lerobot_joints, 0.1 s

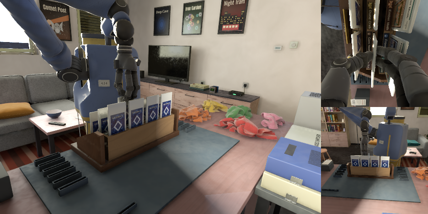R joints 138 25 -110 123 -66 35 164, 571 -23 244, 3 1 -100, 91 41 4, 1, tips 0 -13 176, 15 11 178, -15 11 178. Torso joints 469. Base. Camera 1341 -219 436, -87 40 -28, 41 91 4
{"j1.pos": 138.3, "j2.pos": 24.7, "j3.pos": -110.1, "j4.pos": 123.3, "j5.pos": -66.3, "j6.pos": 34.8, "j7.pos": 164.4, "grip.pos": 1, "thumb_x.pos": 0.0, "thumb_y.pos": -13.0, "thumb_z.pos": 176.2, "index_x.pos": 15.2, "index_y.pos": 10.9, "index_z.pos": 177.9, "middle_x.pos": -15.2, "middle_y.pos": 10.6, "middle_z.pos": 178.3, "t1.pos": 469.4, "forward.pos": 0.0, "left.pos": 0.0, "turn_left.pos": 0.0}

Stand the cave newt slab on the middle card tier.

{"j1.pos": 138.0, "j2.pos": 24.7, "j3.pos": -110.2, "j4.pos": 123.4, "j5.pos": -66.2, "j6.pos": 34.5, "j7.pos": 164.0, "grip.pos": 0, "thumb_x.pos": 0.0, "thumb_y.pos": 4.6, "thumb_z.pos": 167.9, "index_x.pos": 15.2, "index_y.pos": -1.4, "index_z.pos": 172.3, "middle_x.pos": -15.2, "middle_y.pos": -2.7, "middle_z.pos": 172.6, "t1.pos": 469.4, "forward.pos": 0.0, "left.pos": 0.0, "turn_left.pos": 0.0}
